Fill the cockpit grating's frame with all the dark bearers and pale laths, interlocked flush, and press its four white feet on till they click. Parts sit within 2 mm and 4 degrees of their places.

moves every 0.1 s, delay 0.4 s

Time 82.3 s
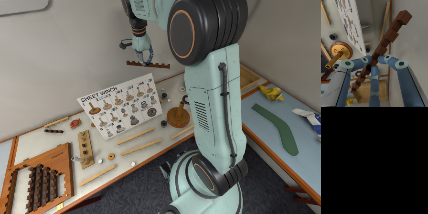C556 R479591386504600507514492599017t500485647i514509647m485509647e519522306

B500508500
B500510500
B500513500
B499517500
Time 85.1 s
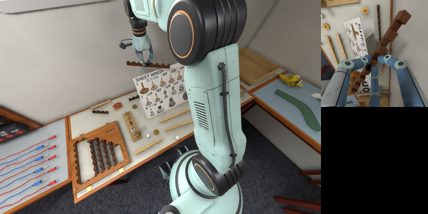C556 R479591387503600507515492599017t500484648i514509647m485509648e517522306

B500526500
B500523500
B500521500
B500518500
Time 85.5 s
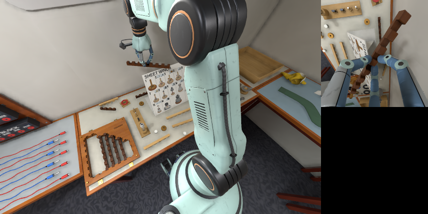C556 R479591387503600507515492599017t500484648i514509647m485509648e517522306

B499515500
B499512500
B500509500
B500506500
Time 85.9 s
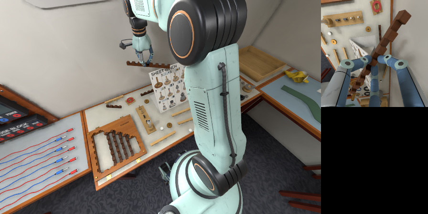C556 R479591387503600507515492599017t500484648i514509647m485509648e518522306

B500503500
hold
hold
hold
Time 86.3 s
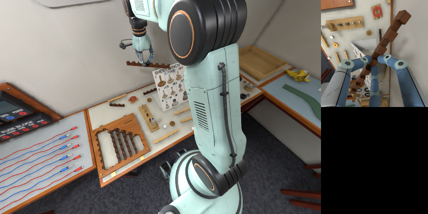C556 R479591387504600507515492599017t500484648i514509647m485509648e518522307

hold
R498501498
R492508488500504500500
R484517475500508500500
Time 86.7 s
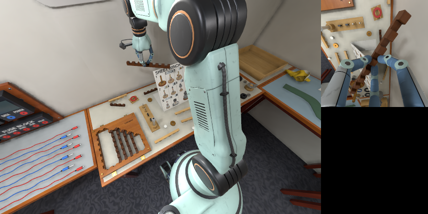C556 R479591387503600507515492599017t500484648i514509647m485509648e518522306

R476525462500511500500
R471530454500513500500
R470532452500514501500
R469534451500515501500t500506497i496495497m506494496
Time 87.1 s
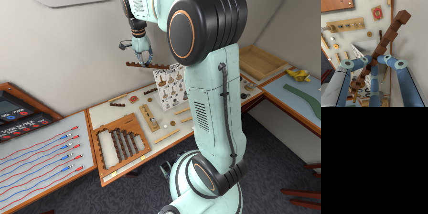C556 R477594383504600507519492598017t500484648i514509647m485509648e518521304

R469532452500515500500t500507497i496494497
R468533451500514500500
R469533451500514501500
R470532452500515501500
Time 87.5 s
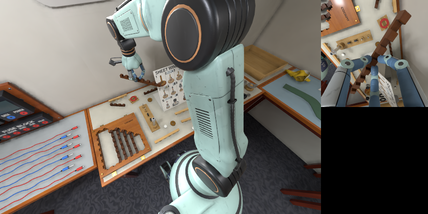C556 R464607364504600507538492592017t500484648i514509647m485509648e514518297

R470533452500515500500
R470533453500514500500
R469533452500514501500
R469533452501514501500
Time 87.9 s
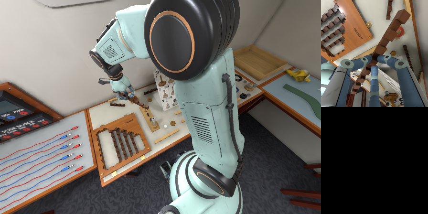C556 R450622343506600507557491582017t500484647i514508647m485509647e507519292

R470533453501515500500
R470534453500515501500
R471537455499514502500
R474537458499512502500
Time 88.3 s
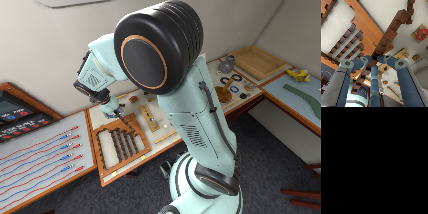C556 R436636322507600507573490568017t500484647i514508647m485509647e495525289

R482530472500508501500
R492522487500504499500
R497511497
R500504500t500506498i497496498m505495497
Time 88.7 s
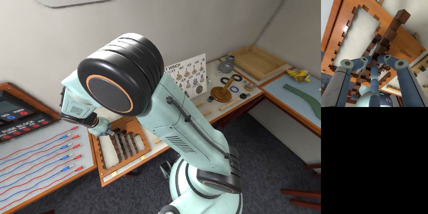C556 R423652302508600506586491550017t500484647i514508647m485509647e481534283

hold
hold
hold
hold
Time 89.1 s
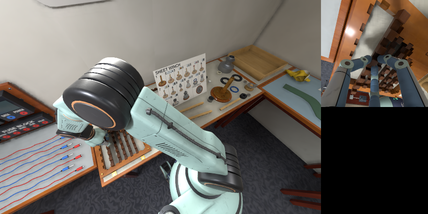C556 R419660296509599506588490546017t500484647i514508647m485509647e476539282

R500501501501500499500
R501502502501500497500
R501503501500500498500
R500503501
R500502501499500501500
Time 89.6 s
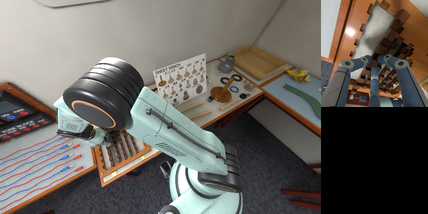C556 R420660296509599506588490546017t500484648i514508647m485509647e476539282

R500502501
R500502500
R499502499
R500502499
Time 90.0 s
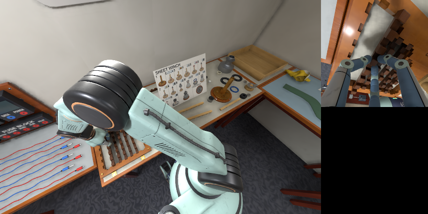C556 R420661297511599506588488546017t500484648i514508647m485509647e475540283

R501502499
R501503500
R500504501
hold
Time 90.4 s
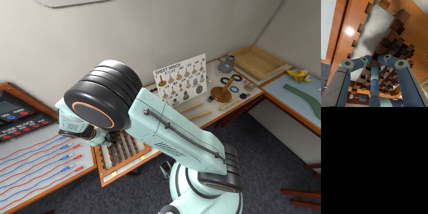C556 R420662297510599505588489546017t500484648i514509647m485509647e475540283

hold
hold
R500503500
R500505500
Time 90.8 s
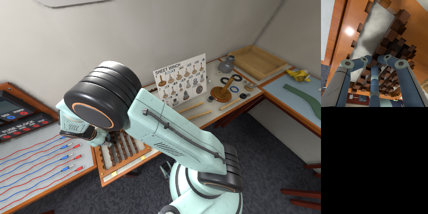C556 R420664297510599505588489546017t500484648i514509647m485509647e475541283

R500506500
R500506500t500504498i497497498m503496498
R500504500t500502499i499499499m501499499
Rt500499500i501501500m499501500
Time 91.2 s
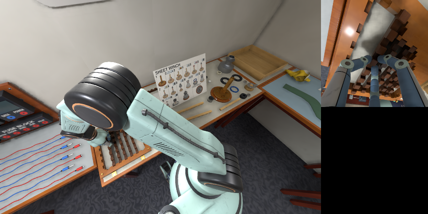C556 R420665297510599505588489546017t500484648i514509647m485509647e474542283

Rt500497500i503502500m497502500
Rt500495500i504502500m496502500
hold
Rm499500500
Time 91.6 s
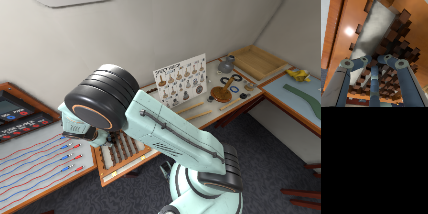C556 R420666297510599505588489546018t500483648i514509647m485510647e474543284

Rt500500499i500500499
R500499500t500500499i500500499
R500493500m500500499
R500486501i501500500
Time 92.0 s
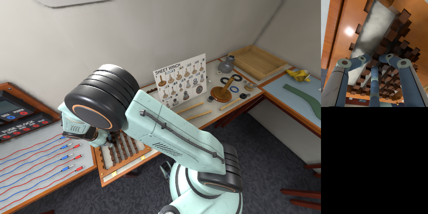C556 R420666297510599505588489546027t500479647i518511647m481511647e474543284

R500478510500496501500
R501473522500491501500t500499500m499500500
R501470537499486501500
R501472550499481501500t500499500i502501500
R501481558499477502500t500499500m499501500
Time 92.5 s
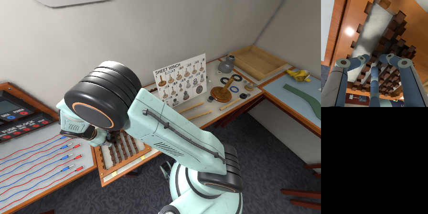C556 R420661299509599506587489548026t500479647i518511646m482511646e476539284

R501491562498475502500t500499500
R501497565498474502500m499501500
R501501564498475502500
R501504564498474502500
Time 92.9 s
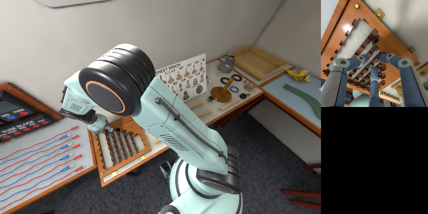C556 R421649318506600506572492569029t500478647i519511646m481511646e483536291

R501508563498474501500
R501514561498475501500
R501520555499478501500
R501522538499484501500
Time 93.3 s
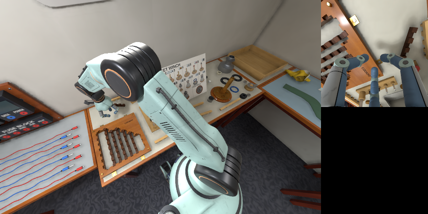C556 R421649346501600503540497592030t500477647i520512646m480512646e484544305

R500518516500493500500
R500510505501498500500
hold
hold
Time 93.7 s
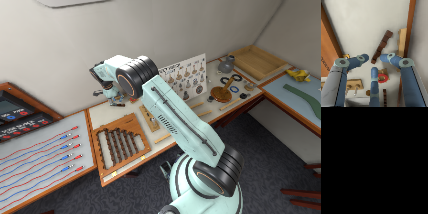C556 R422657369500600499510501600030t500477647i520512646m480512646e482560317

hold
R499510499500499500500
R500519499500498500500
R500520499
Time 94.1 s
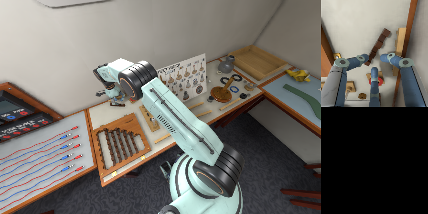C556 R422659370500600500508500600030t500477647i520512646m480512646e482563318

R500515500t500506500i496498500m504497500
R500509500
Rt500506500m504497500
Rt500506500i496498500m504498500
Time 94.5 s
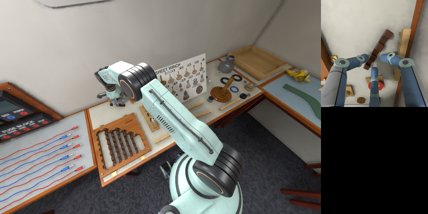C556 R422666370500600500506500600030t500477647i520512646m480512646e481566319

Rt500501500m505497500
Ri496498500
Rt500499499i500499500
Rt500507497i497498498m504497497
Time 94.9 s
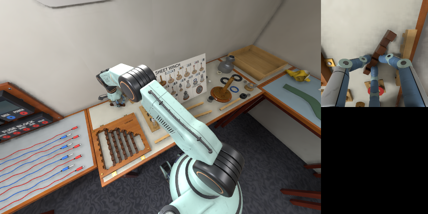C556 R422668370500600500506500600020t500483647i516510646m484510647e480567319

R500500500t500509497i496497498m505496497
R500495500
R500487500t500506498i496496497
R500473500
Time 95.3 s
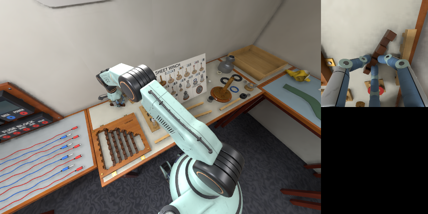C556 R422668370500600500506500600018t500483647i515509647m486509647e480567319

R499465500
R500475500
hold
R500500500
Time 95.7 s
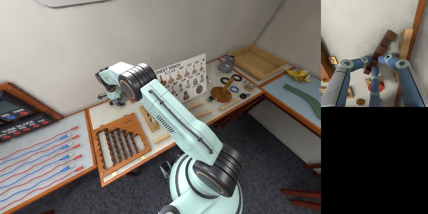C556 R422662370500600500506500600017t500484647i514509646m486509647e481563318

hold
R501498498
R507489490500504500500
R513479479501508500500
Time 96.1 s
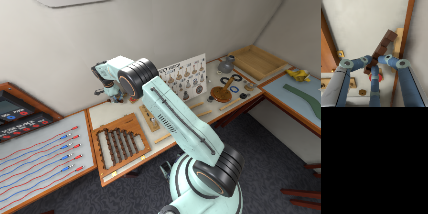C556 R422655370500600500506500600017t500484647i514509646m486510647e482560317

R522477465501514500500i496495498m504494497
R530480454501518499500
R533487448500520499500
R535493445500522499500
